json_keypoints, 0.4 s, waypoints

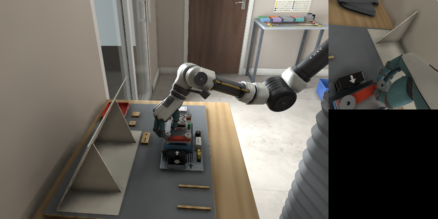R 573 -272 952, 0 -1 -100, 92 39 -1, 15, tips 16 32 124, 24 61 125, 6 62 124, -10 40 58, -21 40 52. Base. Camera 703 396 1466, -15 -84 -52, -98 19 -2
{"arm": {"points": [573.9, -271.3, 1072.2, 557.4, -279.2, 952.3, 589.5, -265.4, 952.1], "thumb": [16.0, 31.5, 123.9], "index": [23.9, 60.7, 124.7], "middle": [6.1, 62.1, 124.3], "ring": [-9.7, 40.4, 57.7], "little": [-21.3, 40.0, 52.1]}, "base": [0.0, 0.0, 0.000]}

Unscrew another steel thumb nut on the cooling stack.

{"arm": {"points": [575.0, -272.6, 1073.3, 567.6, -279.6, 953.3, 582.1, -264.9, 953.3], "thumb": [15.9, 42.8, 120.7], "index": [22.8, 55.2, 122.9], "middle": [6.1, 58.0, 122.7], "ring": [-9.8, 40.9, 57.0], "little": [-21.3, 40.9, 51.1]}, "base": [0.1, 0.0, 0.000]}
